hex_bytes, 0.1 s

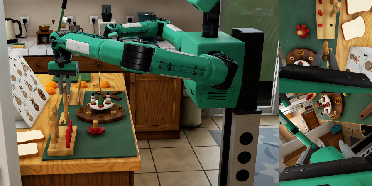R -105 394 1880, 24 41 -88, 11 89 45, 80. L -297 454 1438, 0 100 0, -100 0 7, 18. Base. Camera 632, 0 30 95, 100 -1 0

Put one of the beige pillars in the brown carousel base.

8008037FC8008008004646AB7C97D8800800800EBB800800800
